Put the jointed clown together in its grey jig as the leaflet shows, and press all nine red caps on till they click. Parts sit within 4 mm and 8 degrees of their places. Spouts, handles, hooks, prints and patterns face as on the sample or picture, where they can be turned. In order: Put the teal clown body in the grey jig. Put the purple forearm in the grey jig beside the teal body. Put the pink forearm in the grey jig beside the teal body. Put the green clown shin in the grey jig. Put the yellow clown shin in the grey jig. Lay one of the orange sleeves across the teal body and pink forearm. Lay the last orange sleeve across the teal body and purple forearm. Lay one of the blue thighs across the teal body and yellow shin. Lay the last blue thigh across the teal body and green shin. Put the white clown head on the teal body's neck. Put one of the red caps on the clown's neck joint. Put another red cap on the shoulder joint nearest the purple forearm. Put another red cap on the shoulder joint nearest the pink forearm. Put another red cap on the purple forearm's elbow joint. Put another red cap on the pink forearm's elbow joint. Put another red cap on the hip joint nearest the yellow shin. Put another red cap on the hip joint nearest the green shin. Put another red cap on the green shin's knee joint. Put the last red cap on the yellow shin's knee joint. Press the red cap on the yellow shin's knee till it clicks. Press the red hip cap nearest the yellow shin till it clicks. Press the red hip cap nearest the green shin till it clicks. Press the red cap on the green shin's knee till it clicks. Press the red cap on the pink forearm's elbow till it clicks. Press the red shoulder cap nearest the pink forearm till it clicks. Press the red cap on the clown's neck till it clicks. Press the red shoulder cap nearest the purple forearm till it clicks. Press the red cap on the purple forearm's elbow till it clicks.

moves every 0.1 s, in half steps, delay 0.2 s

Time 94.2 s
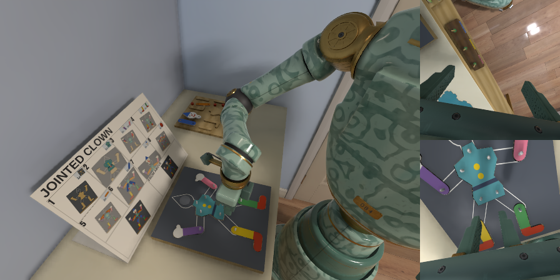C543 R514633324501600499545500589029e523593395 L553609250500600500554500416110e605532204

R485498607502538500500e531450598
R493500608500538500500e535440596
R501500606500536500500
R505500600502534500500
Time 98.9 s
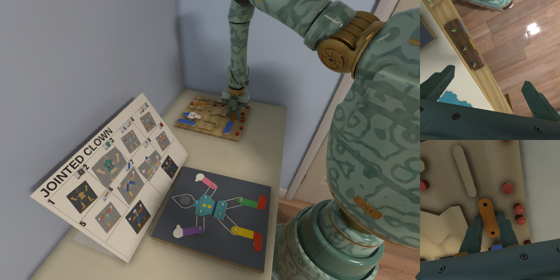C543 R527648442501600500594499465025e525521428 L553609250500600500554500416110e605532204

R500500500500500500497
hold
R500500500500500500497
hold
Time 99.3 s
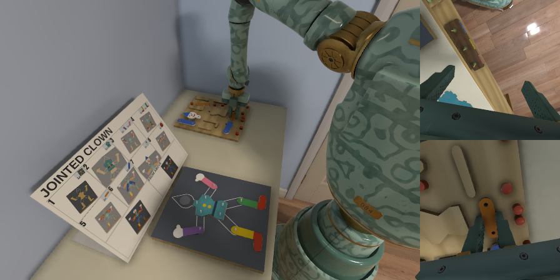C543 R528648442501600500594499465020e525521428 L553609250500600500554500416110e605532204

hold
R500500500500500500508
hold
hold
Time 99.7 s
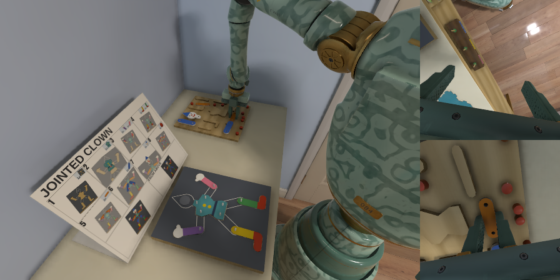C543 R528648442501600500594499465020e525521428 L553609250500600500554500416110e605532204

hold
hold
R500490502
R502480500
R502468498
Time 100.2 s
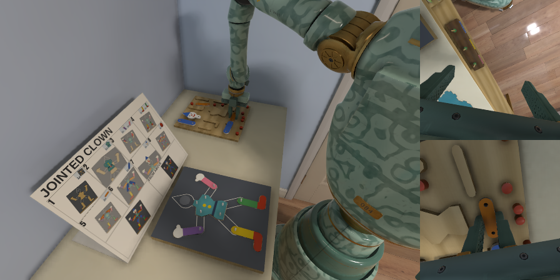C543 R527648442501600500594499465020e525521428 L553609250500600500554500416110e605532204

R500458496
R497454488
R489456473498502500500
R478466451498504500500e486464459
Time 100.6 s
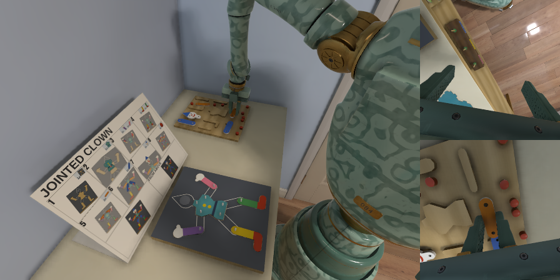C543 R527640441501600500594499465020e523516424 L553609250500600500554499416110e605532204

R471476432500504500500e490468463
R473486433
R477494441500504500500e517484511
R481500449e540492544
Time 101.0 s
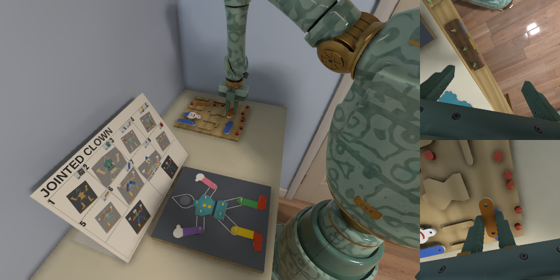C543 R522634430501600500593499463020e521508416 L553609250500600500554499416110e604532204

R479502443498504500500e528502535
R474500425498504500500e509508516
R467500406500506500500e498514508
R465500398500506500500
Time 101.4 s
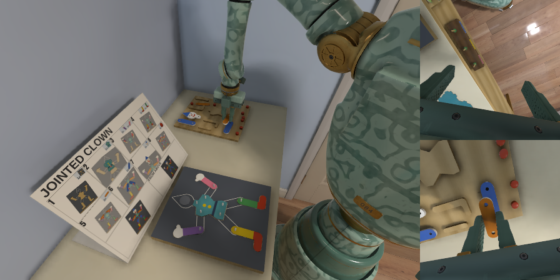C543 R517633418501600499592499460020e526506421 L553609250500600500554499416110e605532204

R469500400500506500500
R471500398500506500500
R475500397500506500500
R477498395498504502500
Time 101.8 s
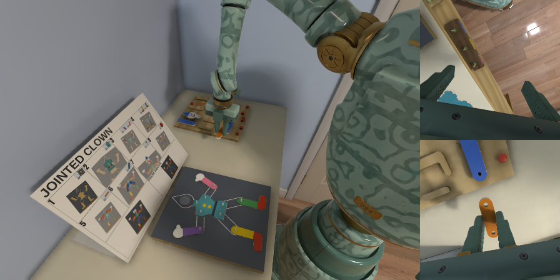C543 R510633396501600500590499456020e524511422 L553609250500600500554499416110e605532204

R477498395498504502500
R479500393498506500500e447520433
R481500393498506500500
R485500391498506500500
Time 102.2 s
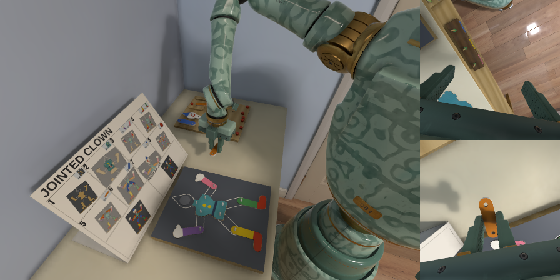C543 R505633374501600501588500452020e517519417 L553609250500600499554499416110e604532204

R487500393
R489504401498504500500
R492508414498504500500
R495514438e484526453
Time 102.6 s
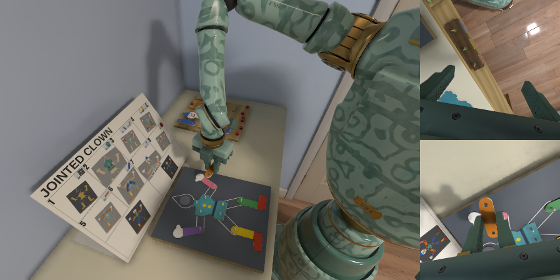C543 R502634352501600501586500449020e506519396 L553609250500600500554499416110e604532204

R496518462498502500500e489532483
R497520484e492524492
R500518496e496518494
R500514500
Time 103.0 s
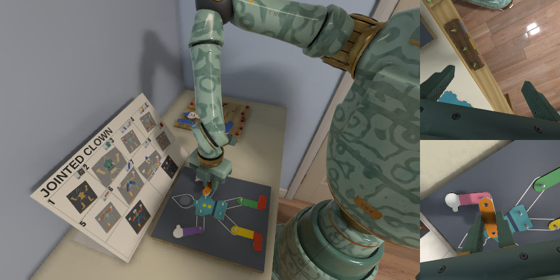C543 R500637341501600501585499447020e502524384 L553609250500600500554499416110e605532204

R500508500
hold
R500502500
hold
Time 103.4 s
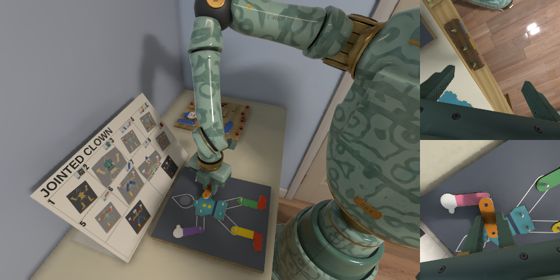C543 R500640340501600500585499447020e502527383 L553609250500600500554500416110e605532204

hold
R502498502
R500498504
R500500504500502502500
R500500506
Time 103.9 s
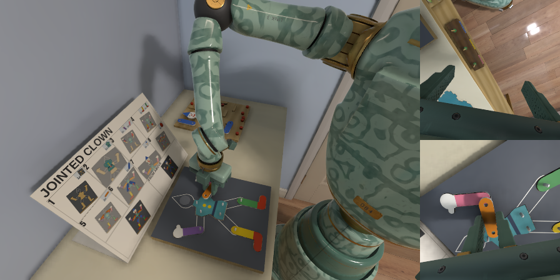C543 R500640340501600500585499447020e501527383 L553609250500600500554500416110e605532204

hold
hold
R500500502
hold
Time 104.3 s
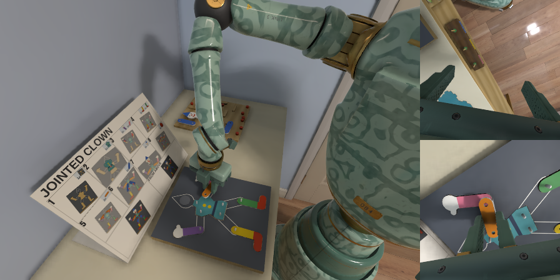C543 R500640341500600500584500446020e502527384 L553609250500600500554500416110e605532204

hold
R502498500
hold
R500502500
R500504500
R502506500
R502506500
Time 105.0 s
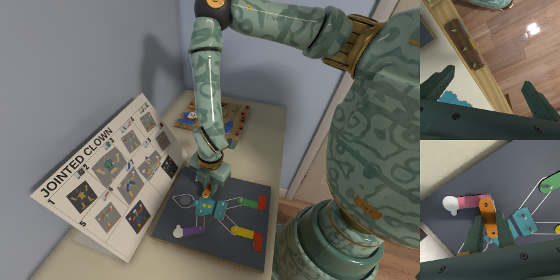C543 R500641342500600500584500446020e502527384 L553609250500600500554500416110e605532204

R500508500
R500508500
R502508500
R502510500
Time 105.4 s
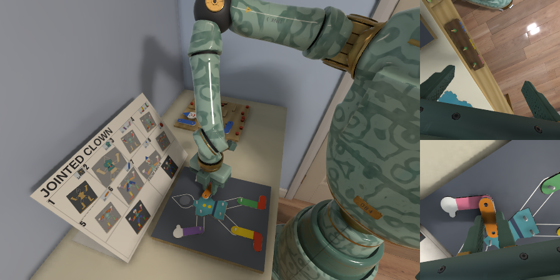C543 R500642341500600500584500446020e501528383 L553609250500600500554500416110e605532204

R500508500
R500506500
hold
hold
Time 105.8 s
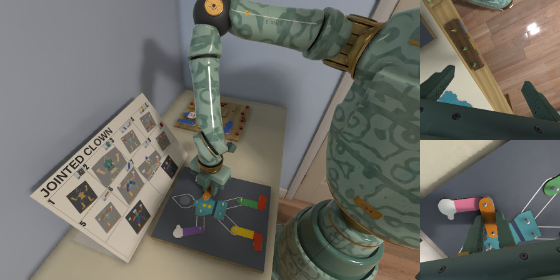C543 R500644341500600500584500446020e501529382 L553609250500600500554500416110e605532204

hold
R500498500500500500510
R500498500500500500507
hold
hold
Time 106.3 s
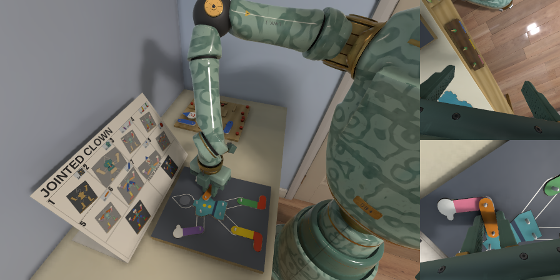C543 R500644341500600500584500446028e501530382 L553609250500600500554500416110e605532204

R502494502
R502484502
R500470500
R500454500
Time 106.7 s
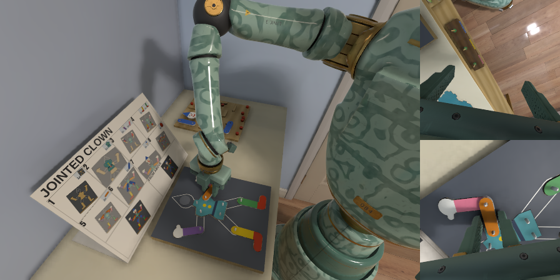C543 R500644342500600500584500446027e501529382 L553609250500600500554500416110e605532204

R502446504
R501444512500502500500
R499450522500506500500
R496462534500508500500
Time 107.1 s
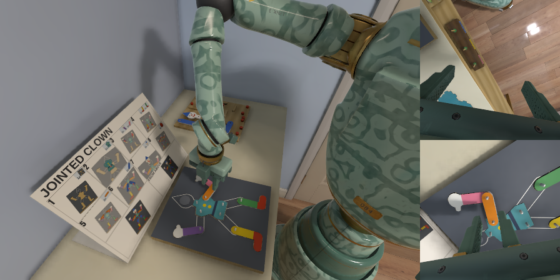C543 R500634342500600500584500446027e503523386 L553609250500600500554500416110e605532204

R496478542500510500500e517488553
R498492544500510500500e515502551
R498498542502510500500
R496498536502508500500
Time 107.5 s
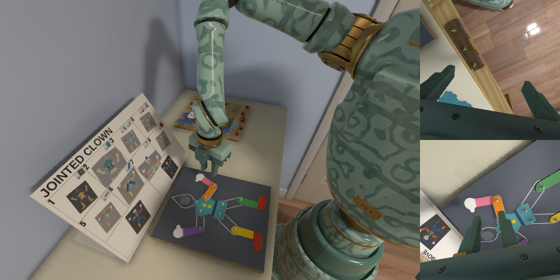C543 R500627349500600499581499441027e506518396 L553609250500600500554500416110e605532204

R497498526500506500500
R499500516
hold
R500500502
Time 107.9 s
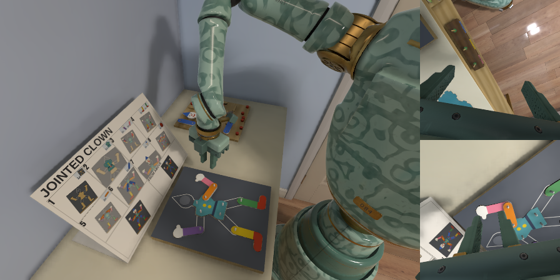C543 R499627356500600499577500437027e509518403 L553609250500600500554500416110e605532204

hold
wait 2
R500498502500502500500
R494494506500504502500e505504516
R485488511500506504500e510510531
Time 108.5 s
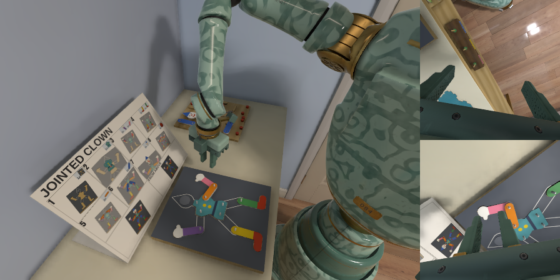C543 R499627356500600500577500437027e509518404 L553609250500600500554500416110e605532204

R477484519500508506500e516514541
R471482527502512506500e521522553
R466478534502516508500e529532564
R464476544500520508500e537538568
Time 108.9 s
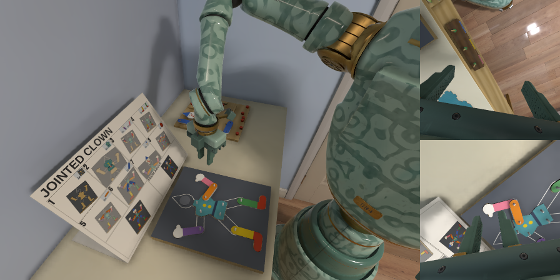C543 R496625359498600500575501433027e512520410 L553609250500600500554500416110e605532204

R463474552500522508500e544550572
R465476560502524508500e550562573
R471478565502526508500e557572567
R476482573500528506500e563584561
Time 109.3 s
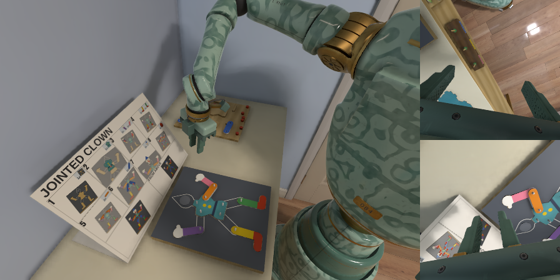C543 R488620368492600500564505424027e519529424 L553609250500600500554500416110e605532204

R486490575500528504500
R494498576500528502500
R502508574500528500500e565602521
R510516571500528498500e566606509
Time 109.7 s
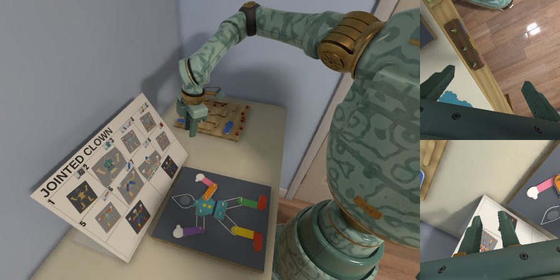C543 R483616382488599502548507413027e533547437 L553609250500600500554500416110e605532204

R519522561498524496500e560602495
R525528553498522494500e555594485
R528532543498520492500e549586476
R530534534498518492500e542578470
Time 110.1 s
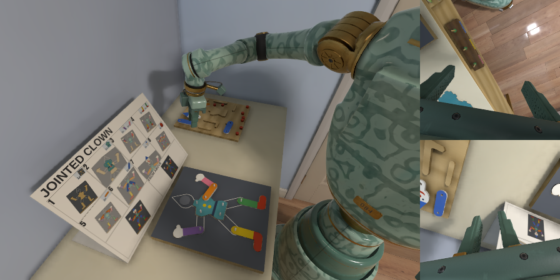C543 R485619397490600502530505405027e547569440 L553609250500600500554500416110e605532204

R529534525498514492500e536566468
R527530519498510492500e530554469
R521524513500508494500e521540475
R516518507500506496500e515528483
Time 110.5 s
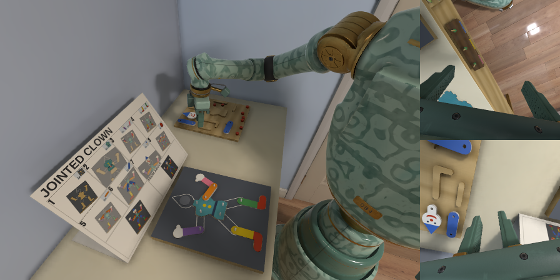C543 R491627405497600501518501402027e557586434 L553609250500600500554500416110e605532204

R510510503e509516488
hold
hold
hold
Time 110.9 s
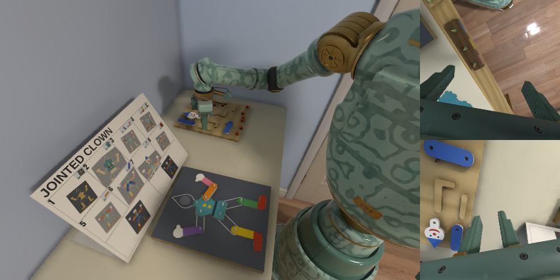C543 R494631406500600500513500401027e560593430 L553609250500600500554500416110e605532204

R500498504
R499498512500502498500
R496500532500506498500
R493500554500508498500
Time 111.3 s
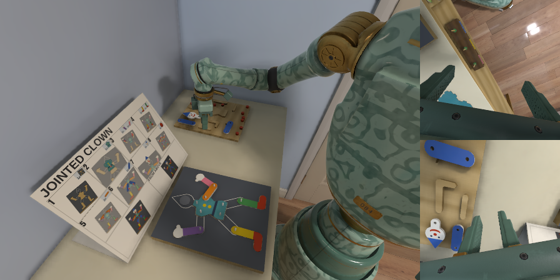C543 R494631407500600500513500401027e561593430 L553609250500600500554500416110e605532204

R492500578500512496500e502496504
R489498594500516494500e496494504
R489498602500518494500e488490505
R487498605500518494500e482486505
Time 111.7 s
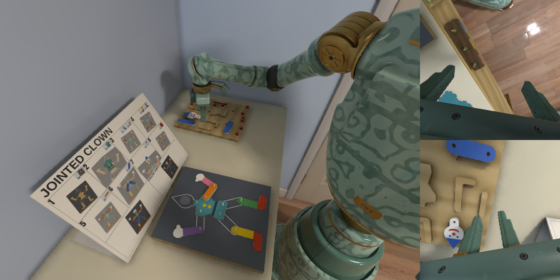C543 R493631420503600500506500400027e561592431 L553609250500600500554500416110e605532204

R487498607502516494500e474484503
R488498610502516494500e466482502
R489502608502518496500
R487508601500518496500
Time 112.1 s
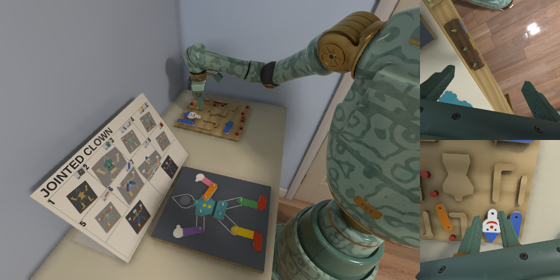C543 R490631442508600499493499400027e557589432 L553609250500600500554500416110e605532204

R490516586500514496500
R493520566502510496500
R494522542504506498500
R497522522
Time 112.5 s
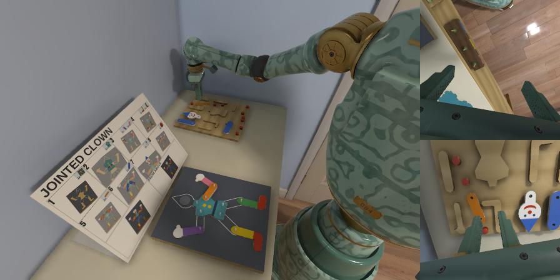C543 R488634462511599496482498402027e547583432 L553609250500600500554500416110e605532204

R499518510
R500512504
R500506500
hold
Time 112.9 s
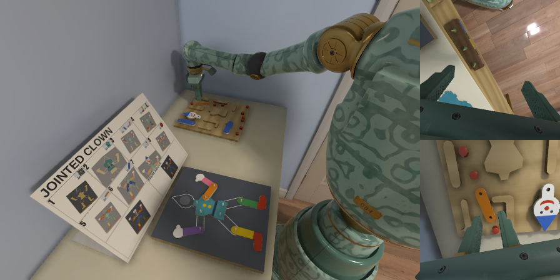C543 R487638466512599497480500402027e544581432 L553609250500600500554500416110e605532204

R500500500
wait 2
R502500500500498502500
R502500502500496504500
R502504502502492508500
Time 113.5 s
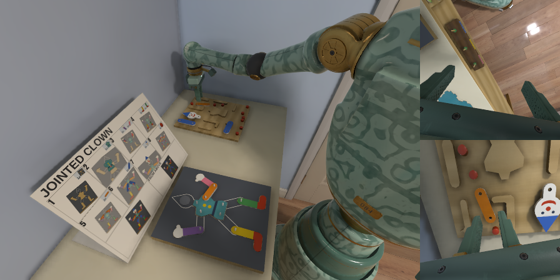C543 R487639466512599498480500402027e543581432 L553609250500600500554499416110e605532204

R502504504501488510500
R502506504501486510500
R502510504501486510500
R502518502502488508500
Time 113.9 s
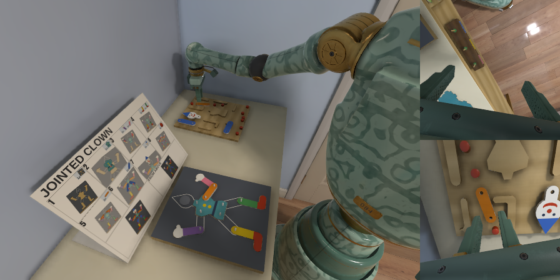C543 R488639467507600499486500401027e547583432 L553609250500600500554499416110e605532204

R502526502500492506500
R500526500
R502526500
R502518500
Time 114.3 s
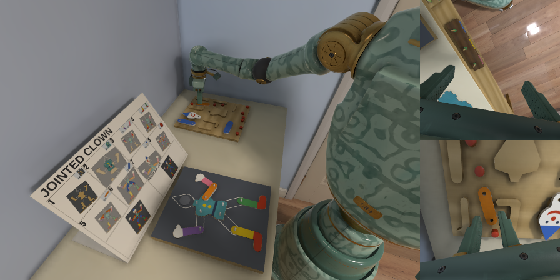C543 R488643467501600500494500400027e550585432 L553609250500600500554500416110e605532204

R500512500
hold
hold
R500500500500500500497
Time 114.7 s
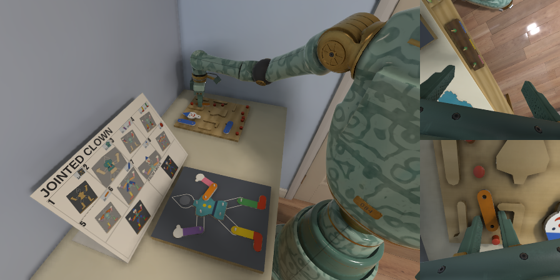C543 R488648467501600499495499400027e549586431 L553609250500600500554500416110e605532204

R502500500500500500496
hold
R500498500500500500497
R500498500
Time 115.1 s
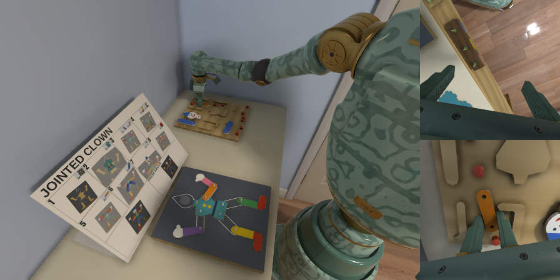C543 R488648467501600499495500400023e549586431 L553609250500600500554500416110e605532204

R500500500500500500497
hold
hold
R500498500500500500496
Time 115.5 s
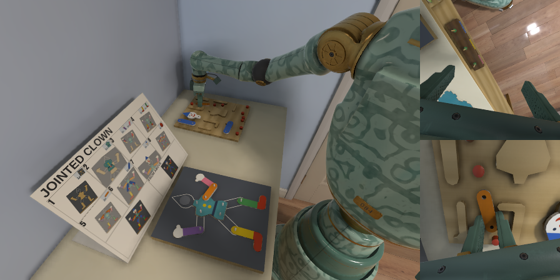C543 R488648467501600500495500400020e549586431 L553609250500600500554500416110e605532204

R500498500500500500508
hold
R502500500
hold
hold
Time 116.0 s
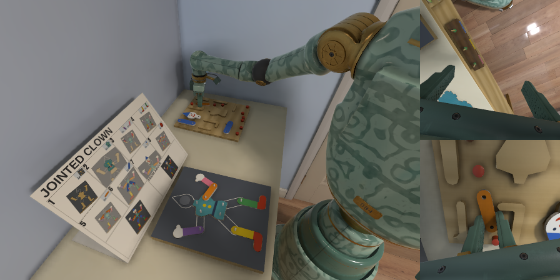C543 R488648467501600500495500400020e549586431 L553609250500600500554499416110e605532204

hold
R500488500
R500472500
R500456500
R502444496500498500500
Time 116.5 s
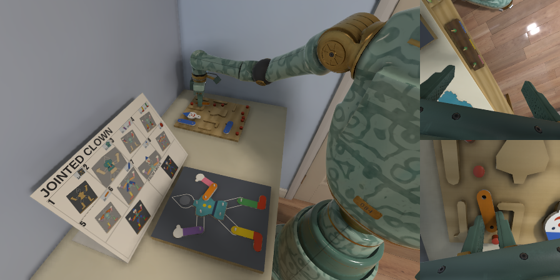C543 R488646467501600500495500400020e550586431 L553609250500600500554499416110e605532204

R503438486500496500500
R506440470500490500500
R509452444498482498500
R512466423498476498500
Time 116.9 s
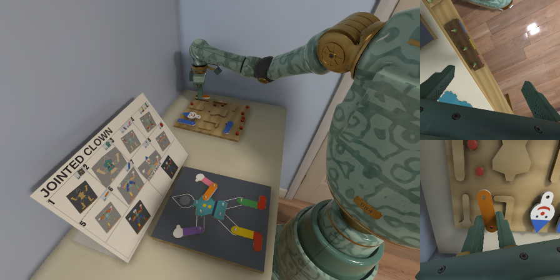C543 R488634465500600500497500400020e552585433 L553609250500600500554499416110e605532204

R513484407498472500500
R515496397498468500500e530522494
R516500391498466498500e524518493
R514502389498466498500e516510497
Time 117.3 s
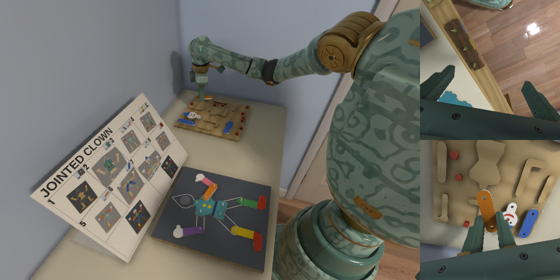C543 R490628449500600501515501401020e558587434 L553609250500600500554499416110e604532204

R514502391498466500500e510506499
R512502390498466500500e502502498
R512500390498468500500e492500496
R510500390498466500500e484500495
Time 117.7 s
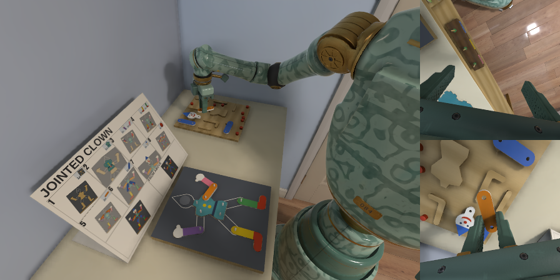C543 R493628426500600501539501408020e563590433 L553609250500600500554499416110e604532204

R510500390498466498500e474500493
R508502390498466498500
R506500390498466500500
R506500390496466500500e451500480
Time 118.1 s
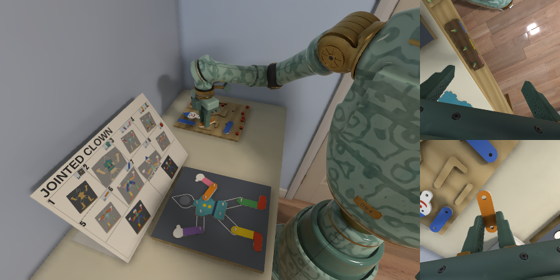C543 R495628403500600501560501420020e559590432 L553609250500600500554499416110e604532204

R504500390498466500500e445504471
R502500390498468500500e440506463
R500498390498468500500e438508453
R500498390498466500500e441512443
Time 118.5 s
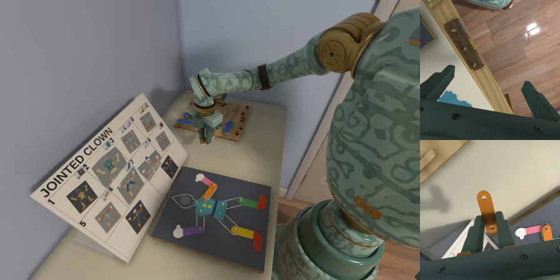C543 R496628380500600501578500437020e549590428 L553609250500600500554499416110e604532204

R497500392498466500500
R498500390498466500500e439506431
R495500392498468500500
R496498390498468500500e448506419
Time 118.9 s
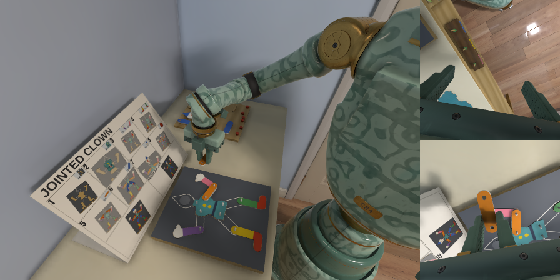C543 R496628357500600501591500458020e536592416 L553609250500600500554499416110e604532204

R494498388498466500500e452504413
R493500392498466500500e458500412
R493506400498468500500e470502416
R495514410498472500500
